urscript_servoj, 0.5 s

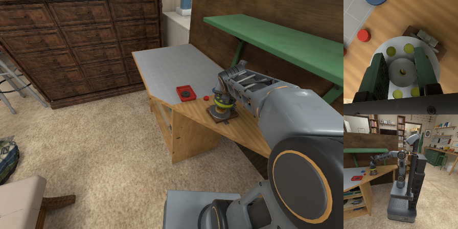R joints 0 -5 115 -28 34 -140, 512 -51 132, 60 -26 -75, -39 -92 1, 34. Torso joints 277. Base. Camera 20 170 504, 68 3 -73, 5 -100 0
servoj([0.0050, -0.0856, 2.0066, -0.4817, 0.6000, -2.4354])
rq_move(162)
set_torso([0.277])
set_base([0.000, 0.000, 0.0000])

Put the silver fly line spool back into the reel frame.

servoj([0.0049, -0.0539, 2.0793, -0.5663, 0.5094, -2.3361])
rq_move(190)
